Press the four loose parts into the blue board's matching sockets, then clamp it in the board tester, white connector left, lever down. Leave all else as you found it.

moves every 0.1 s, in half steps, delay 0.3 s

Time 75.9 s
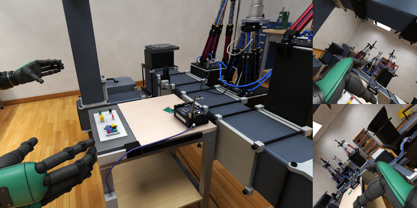C525 R456558327521508597598497479096t515488623i521606624m504606625r487607622l472604602e339574281 L397554445596510474472537411096t515512623i521394624m504394625r487393622l472396602e267594435

hold
Lm500502500
Li498500500m500519499r500511501l500502501
Li496500500m500544485r500542494l502524507
Li495500500m502555462r502563467l506554496
Lm502540457r503550448l507560468
Li498500500m502517470l505537455
Ll501510465
Lm500501494l500500486
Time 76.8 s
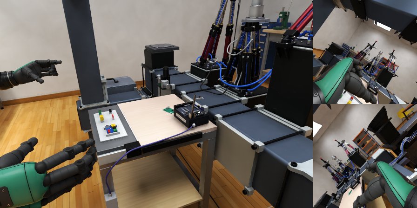C525 R456558327521508597598497479096t515488623i521606624m504606625r487607622l472604602e339574281 L397554445596510474472537411073t515512623i516396624m505453590r489457590l477451597e266594435

Lm500500495r500499495l500499495
Ll500500497 B503500495
Lr500500498l501500498 B510499482
Lr500500499l500500499 B519498466
B527498451
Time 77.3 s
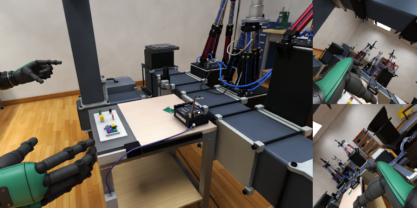C525 R455558326522508597598497479096t515488623i521606624m504606625r487607622l472604602e339574281 L397553444596510474472537412072t515512623i515394624m506457575r490460567l478461561e267594436

B533497439
B537496432
B538495431
B536496435
B530497443
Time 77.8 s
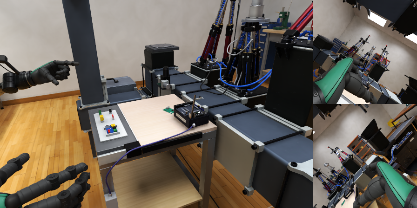C525 R458558311537508593593497463096t515488623i521606624m504606625r487607622l472604602e336574284 L419554436591510459458537417072t515512623i515394624m506457574r490460566l478461560e285594446

B523498457
B514499474
hold
hold
hold
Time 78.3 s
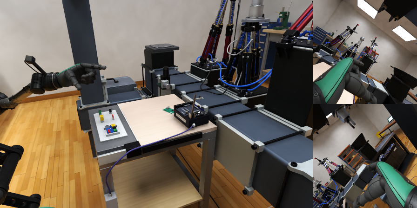C525 R458558290554508584584497446096t515488623i521606624m504606625r487607622l472604602e332574288 L444554421581510442443537427072t515512623i515394624m506457574r490460566l478461560e317594458

hold
hold
R504510524496494505500t500504501i500496501m500496500r500496500l500497502 L503506505505498504500t500496501i500504501
R505518551491486508500m500495500r500495500 L503512513509498505500t500490501i500509501
R507526576484478513500t500504501i500495501m500495500r500495500l500497502 L504516517512498507500t500489501i500511501
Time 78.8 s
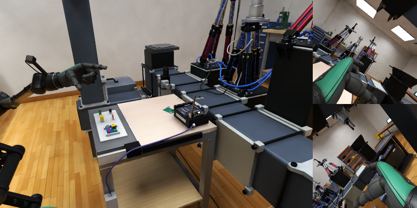C525 R457558289555508583583497445096t515488623i521606624m504606625r487607622l472604602e332574289 L445554420580510441442537428072t515512623i515394624m506457574r490460566l478461560e320594459

R510532591480474517500t500506500i500494500m500495500r500495500l500496502 L506520518515496510500t500487500i500513500
R512534601479472516500t500506500m500495500r500495500e525460448 L508526522515496513500t500488500i500513500
R513532604479472513500t500505500i500496500m500495500r500495500l500497501e536460447 L508530525518496515500t500488500i500513500
R510530607478474508500t500505500i500495500m500495500r500495500e544466453 L505530528519498518500t500487500i500513500
R509526609477474502500t500506500i500495500m500495500r500495500e551468457 L504530527520498519500t500488500i500512500
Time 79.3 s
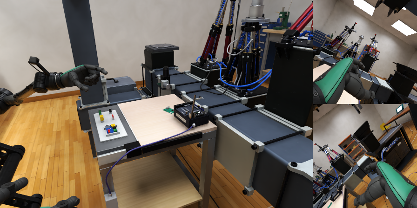C525 R458565307539523589591501460088t515495624i521597626m504599625r488599622l472599605e333569283 L446558424581521445441540430049t515497624i515410625m506457574r490460566l478461560e321592464

R508522610476474498500t500506500i500496500m500495500r500495500l500496502e565466456 L503530528519498521500t500490500i500512500
R508516610473474495500t500505500i500495500m500495500r500495500l501491504 L501530527519498521500t500491500i500511500
R508514610472476490500t500505500i500495500m500495500r500495500l501486503 L501530527519498524500t500491500i500510500
R509510611472478484500t500505500i500495500m500495500r500495500l500491502 L501526527519500524500t500490500i500504500
R508508613471480479500t500505500i500495500m500495500r500495500l500496500 L500526528516502524500t500498499i500503499
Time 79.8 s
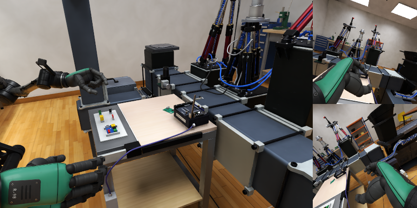C525 R460573335516543589599498483072t515504624i521591625m504591625r488591622l472595607e346560271 L447567431576543452436541435021t515480624i516430625m506457574r490460566l478461560e323586477

R508506613472480474500t500505500i500495500m500495500r500495500l500497500 L500528531516502524500t501488497i502514496m500500498r500500498l501500498
R509504611473482467500t500504500i500495500m500495500r500495500e590534526 L500528531516502524500t500498500i500501500m500499500r499500500l501500500
R510504610474486460500t500504500i500495500m500495500r500495500l500496500e576566550 L500528531516502524500t501491498i501506498m500500499r500500499l500500499
R512502611476486454500t500504500i500495500m500495500r500495500l500497500e562586569 L500528534516504524500t499504501i498494502m500500501r500500501l500500501
R512500614478484451500t500504500i500495500m500495500r500495500l500497500 L499528536514504524500t500497500i500502500
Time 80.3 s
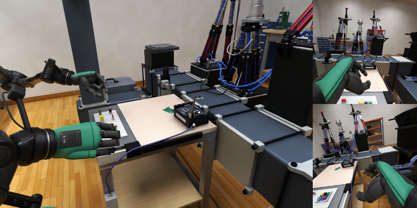C525 R462577368509565576597476508055t515512624i521581625m504583625r488582622l473581610e376556267 L447576440563567461427536442001t516466623i517444623m506457573r490460565l479461559e328577489

R511502615481484448500t500504500i500495500m500495500r500495500l500497500 L498530537514504524500t500490497i501510497m500500498r500499498l500499498
R511506615482484443500t500504500i500495500m500495500r500495500l500497500 L499530538514504524500t499502501i499497501m500500501r500500501l501500500
R511508613486480442500t500504500i500495500m500495500r500495500l500497500 L502528538514506524500m500500501r500500501l500500501
R512512608488478443500t500504500i500495500m500495500r500495500l500496500 L501528537514506524500
R510518604489476444500t500504500i500495500m500495500r500495500 L499530536513506521500e514474517
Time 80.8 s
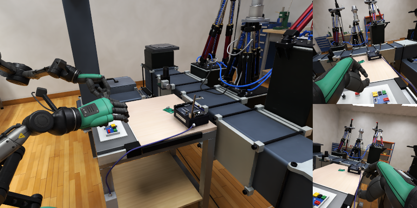C525 R466579397530570564575441529041t515518624i521573625m504575625r488575622l473576610e389578288 L446585450546584469418526449000t516461622i517447623m506457573r490460565l479461558e332569496

R511522600489472444500t500504500i500495500m500495500r500495500l500496500 L498528537512506520500e511478515
R513530597488468449500t500504500i500495500m500495500r500495500l500496500 L500526534509506518500i500499500e508484509
R516536596487464453500t500504500i500495500m500495500r500495500l500495500 L500522531508504515500
R520544592485464459500t500504500i500495500m500495500r500495500l500495500 L501520527508504515500
R521552585482464462500t500505500i500494500m500495500r500495500l500494500 L498522524509506518500
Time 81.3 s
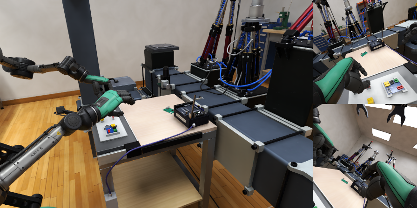C525 R470584423547558566530419551028t515523624i521566625m504567625r488567622l472571610e400583305 L445593460527594477411514456006t514468624i515439625m506456574r490460566l478461560e335563499

R520550573479466472500t500505500i500494500m500495500r500495500l500494500 L501520524509506518500
R520546563473468483500t500505500i500495500m500495500r500495500l500494500 L500518526508506515500
R522544555471470489500t499505500m500495500r500496500l500495500 L499516520508504512500
R522544549471472491500t499505500m500497500 L497514519507504511500
R517534540475478492500t500505500 L500510513504502508500
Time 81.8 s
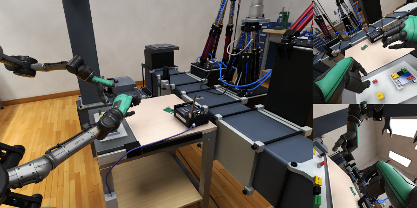C525 R474597444542558570488427567013t516530624i521557626m504559625r488559622l472562610e420571321 L445599467512598484408505461006t515468624i516438625m506456574r490460566l478461560e338562500

R514524527482486493500t500502500i500499500 L500506510503502505500
R507512514t501506498i500496499m500498499
R501502506497498500500t500502500i500500499m499500500 L499500502
Ri500501500
L500500500
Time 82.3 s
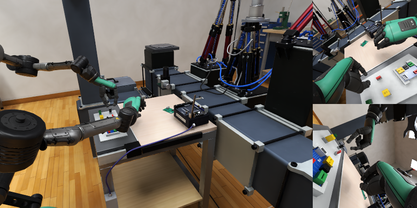C525 R478606453535567565471442576003t515537624i521554625m504556625r488556622l472559610e429559336 L445601470505599487407500463006t515468624i516438625m506456574r490460566l478461560e340561500

hold
Rm501500500
hold
hold
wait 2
R501498498 L501498498
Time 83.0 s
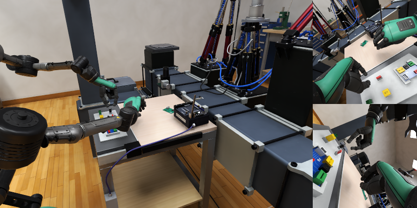C525 R478606453535568565472442576003t515538624i521556625m504556625r488556622l472559610e429559337 L445602470505599487407500463006t515468624i516438625m506456574r490460566l478461560e340562500

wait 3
L506516487
L512532476500498500500
L513538472
L512534476
L510528482
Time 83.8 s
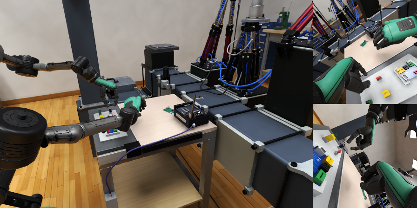C525 R478606453535568565472442576003t515538624i521556625m504556625r488556622l472559610e429559336 L446604468505599487407500463006t515468624i516438625m506456574r490460566l478461560e342564498

L506522487
L502512491
hold
hold
Lt500497500i500503500
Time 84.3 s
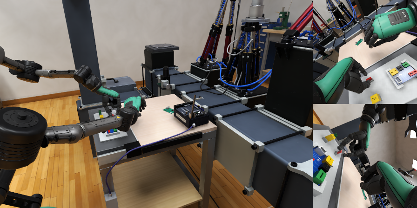C525 R478606453535568565472442576003t515538624i521556625m504556625r488556622l472559610e429559336 L448611463505599487407500462006t515468624i516438625m506456574r490460566l478461560e344568495

Lt500495500i500505500
Lt500495500
Li501505500
Lt501500500i501505500
Li501505500
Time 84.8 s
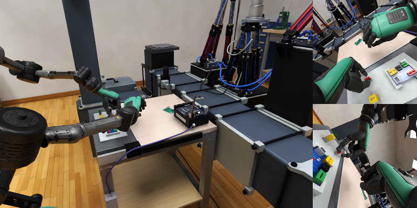C525 R478606453535568565472442576003t515538624i521556625m504556625r488556622l472559610e429559336 L448612463505599487407500462002t515466625i516442626m506457574r490460566l478461560e344568495

Lt500497499i500502499
L500500500t501491498i501505498m500500498r500500498l501500498
Lt501487496i501508496m500500497r500500497
Lt501489497m500500497r500500497l501500497
Li502510496m500500497r500500497
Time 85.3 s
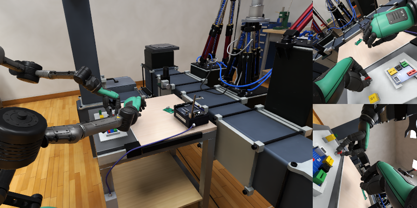C525 R478606453535568565472442576003t515538624i521556625m504556625r488556622l472559610e429559336 L448612463505599487407500462000t515465625i517447626m506457574r490460566l478461560e344568495

L500498500m500500497r500500497l501500497
L500486500m500500497r500500497
L501472498i501509497m500500497r500500497l500500498
L500458490m500500497r500500497l500500498
L499450479501498498500
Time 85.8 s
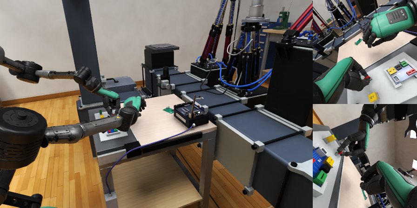C525 R478606453535568565472442576003t515538624i521556625m504556625r488556622l472559610e429559336 L448611463505599487407500462000t515462624i517447625m506456569r490460561l479461555e344568495

L497462451504496493500m500500497r500499498l500499498
L495484421503494487500e518522478
L494498404504492485500e522534467
L497502404506492484500m500499498r499499499l500499499e527538458
L497504409507494485500
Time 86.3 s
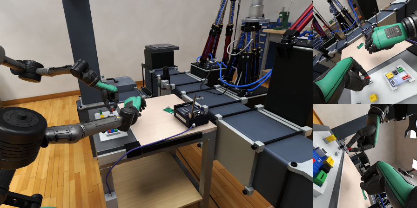C525 R478606453535568565472442576003t515538624i521556625m504556625r488556622l472559610e429559336 L448602456509599489408504461000t515462624i517447625m506456565r490460558l479460552e347569493

L498506421506494487500
L504516449502496491500r500498499l500499499
L509526474501498496500
L509524492
L507514498
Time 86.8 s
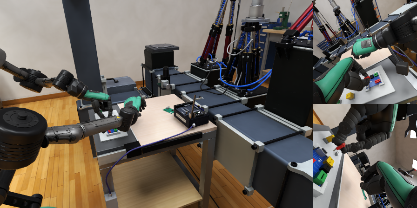C525 R478606453535568565472442576003t515538624i521556625m504556625r488556622l472559610e430559336 L448603433523597494412518455000t515462624i517447625m506455563r490459557l478459551e353578482

L504504501
hold
hold
hold
hold
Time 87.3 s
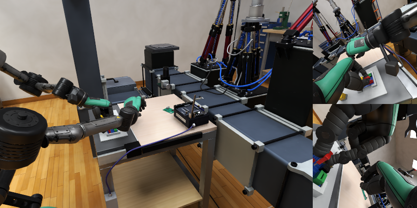C525 R478606453535568565472442576003t515538624i521556625m504556625r488556622l472559610e430559336 L450607432524597495413519455000t515462624i517447625m506455562r490457556l478458551e354579480

L493502499500496500500
L487504497500492497500t503490497
L490502497500492497500
hold
hold
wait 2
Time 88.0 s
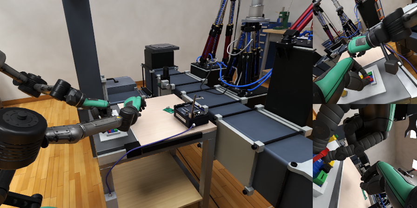C525 R478606453535568565472442576003t515538624i521556625m504556625r488556622l472559610e430559336 L448607432525597496415520451000t515462624i517447625m506455562r490457556l478458551e353580480

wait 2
L500502500
L502506501
L502508501
L500506500
L500504500
L500506500
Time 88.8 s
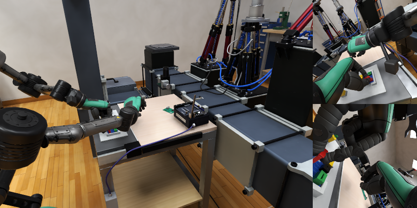C525 R478606453535568565472442576003t515538624i521556625m504556625r488556622l472559610e430559336 L449608432525597496415520451000t515462624i517447625m506455562r490457556l478458551e353580479

hold
L500506500
hold
hold
L502504501500500503500
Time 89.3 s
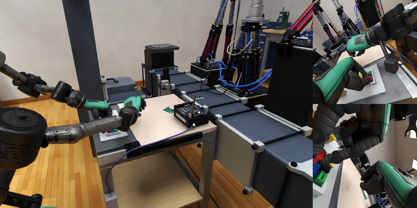C525 R478606453535568565472442576003t515538624i521556625m504556625r488556622l472559610e430559336 L449609432525597496415520451000t516462624i517447625m506455562r490457556l478458551e352581479

hold
hold
L500504500500500500500
Lt502489496i502511496
L500506500t503482493i503517492m500500501l501500501
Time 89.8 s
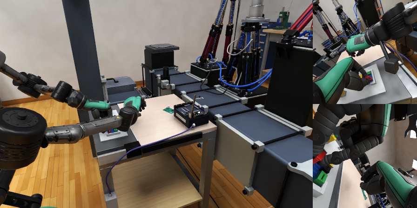C525 R478606453535568565472442576003t515538624i521556625m504556625r488556622l472559610e430559336 L449609432524597496415519451000t516462624i517447625m506455562r490457556l478458551e353580479

L500510500t503480492i503519491
L502510501
L500512503t503480492
L500514503m500500499
L500516503
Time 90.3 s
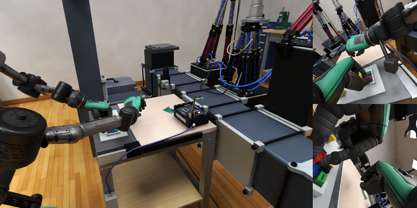C525 R478606453535568565472442576003t515538624i521556625m504556625r488556622l472559610e430559336 L449610432525597496415520451000t515461624i517448625m506455563r490457556l479458551e352581479

L502516501
L502518501
L500520500
L499516502
L500516503
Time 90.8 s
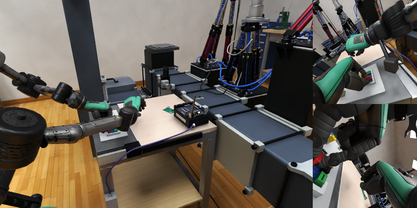C525 R478606453535568565472442576003t515538624i521556625m504556625r488556622l472559610e430559336 L449611432525597496415520451000t515461624i517448625m506455563r490457556l479458551e352581479

hold
hold
L500510503
L500506503e503496505
L500504503
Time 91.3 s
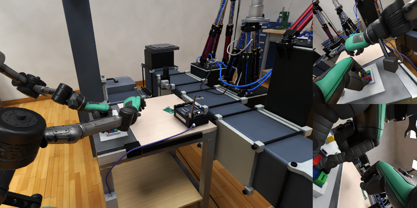C525 R478606453535568565471442576003t515538624i521556625m504556625r488556622l472559610e430559336 L449611432525597496415520451000t515461624i517448625m506455563r490457556l479458551e352581479

L500500503t502485494i502514494
Lt501495498i501505498
Lt500501500i500499500
Lt500501500i500499500
Lt500501500i500498500
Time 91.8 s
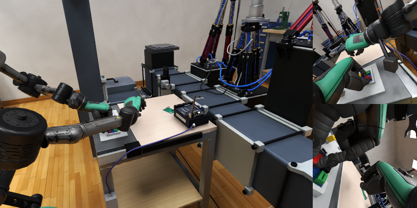C525 R478606453535568565472442576003t515538624i521556625m504556625r488556622l472559610e430559336 L449611432524597496415519451000t515461624i516447625m506455563r490457556l479458551e353580479

L500500500t500502500i500498500
hold
hold
hold
L500496500i499498500m500501504r500502503l500502502
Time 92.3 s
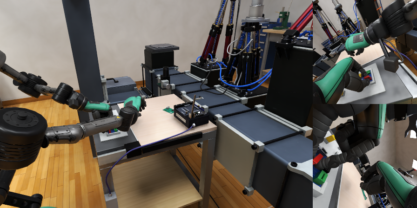C525 R478606453535568565472442576003t515538624i521556625m504556625r488556622l472559610e430559336 L449611432524597496415519451000t515464624i516444625m506455563r490457556l479458551e353580479

L500492500t500502500i499496500r500503504l500501503
L500474500t500507500i499491500m500501508r500502507l500502506
L499458504
L496458520491502498500m500499504r500500504l500500503
L492470540480506496500m500500502r500500502l500500502
L488486558473508495500m500500502r500500502
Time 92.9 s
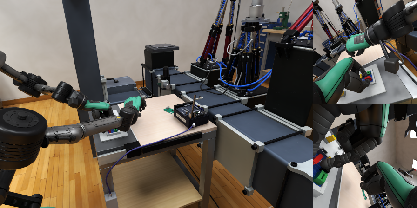C525 R478606453535568565472442576003t515538624i521556625m504556625r488556622l472559610e430559336 L449609432524597496415519451004t515467624i516440625m506456568r490460561l478460555e353580480

L487498569467510493500e426456564
L487502575464510493500m500500502
L486502577464510493500l501500501
L486504577464510493500
L486504574464510493500
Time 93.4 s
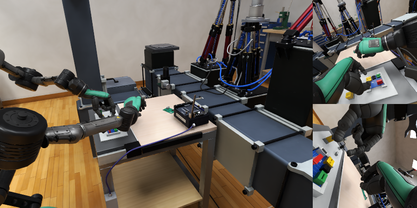C525 R478606453535568565472442576003t515538624i521556625m504556625r488556622l472559610e430559336 L447603445527593474412513453011t515472624i515435625m506456573r490460566l478460559e338571494

L487502572464508493500
L488504571465508495500
L489504566470508493500
L492504563474506494500e485482506
L490504562477504496500e485512493
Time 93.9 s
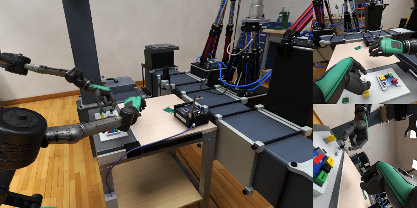C525 R478606453535568565472442576003t515538624i521556625m504556625r488556622l472559610e430559336 L444603461528580446409504459011t515472624i515435625m507457574r490460566l479460560e327558502

L486504567484504497500e483522489
L485504571
L489504561
L492504540
L496502520
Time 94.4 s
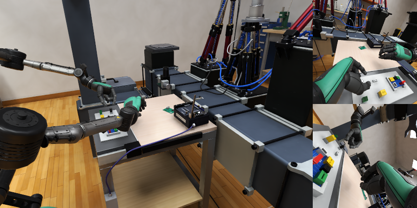C525 R478606453535568565472442576003t515538624i521556625m504556625r488556622l472559610e430559336 L441603480528564429407500463011t515472624i515435625m507457574r490460566l479460560e322555503

hold
hold
hold
hold
L506508484
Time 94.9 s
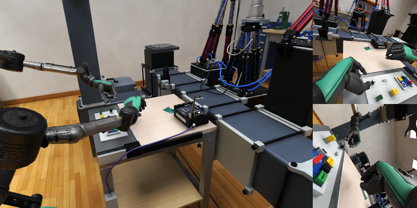C525 R478606453535568565472442576003t515538624i521556625m504556625r488556622l472559610e430559336 L439604487528564429407500463011t515472624i515435625m507457574r490460566l479460560e321556503

L511518468
L512524463
L511522471
L507520479
L506518487
L502512494
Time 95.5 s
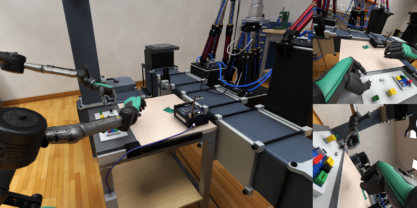C525 R478606453535568565472442576003t515538624i521556625m504556625r488556622l472559610e430559336 L441608482528564429407500463011t515472624i515435625m507457574r490460566l479460560e323559502

L500504497
hold
Lt501498500i500502500
Lt500496500i500504500
hold
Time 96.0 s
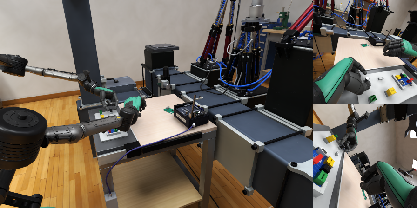C525 R478606453535568565472442576003t515538624i521556625m504556625r488556622l472559610e430559336 L442611479528564429407500463011t515472624i515435625m507457574r490460566l479460560e324561501

Lt500497500i500504500
Lt500497500i500504500
Lt500497500i500504500
Lt500497500i501505500
Lt500499500i500502500
Lt501495498i501505498m500500499r500500499l500500499
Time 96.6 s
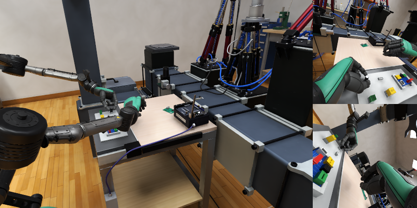C525 R478606453535568565472442576003t515538624i521556625m504556625r488556622l472559610e430559336 L442611479528564429407500463003t515467624i516440625m507456574r490460566l479460560e324561501

Lt501491497i501509497m500500497r500500497l500500497
Lt501489496i502510496
Lt501489497m500500497r500500497l501500497
Lm500500497r500500497
Lm500500497l501499498
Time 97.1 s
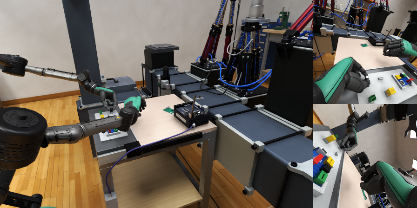C525 R478606453535568565472442576003t515538624i521556625m504556625r488556622l472559610e430559336 L442611479528564429407500463001t515466624i516443625m507456572r490460564l479460558e324561501

Lt501489497m500500497r500500497l500500498
L500496500
L500482500m500500497r500499497l500500498
L503466497
L508454481m500500497r500499498l500499498
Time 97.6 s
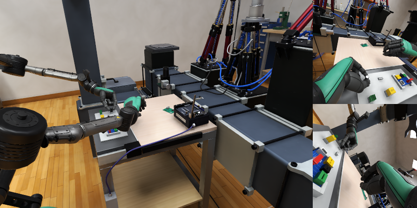C525 R478606453535568565472442576003t515538624i521556625m504556625r488556622l472559610e430559336 L442611479528564429407500463001t515466624i516443625m507456568r490460560l479460555e324561501

L513454456499498502500
L523470428499498504500
L532488405498498506500m500499498r499499499l500499499
L536498394498498506500
L536500394498496506500
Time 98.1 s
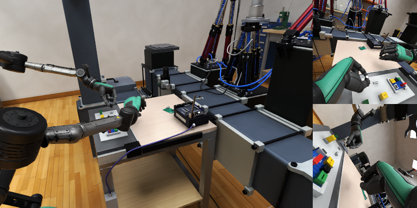C525 R478606453535568565472442576003t515538624i521556625m504556625r488556622l472559610e430559336 L444602473528564429407499462001t515465624i516443625m507456564r490459557l478459552e326556503

L533502400498496506500
L530504411498498506500
L520516436499498504500
L511526462
L503524484
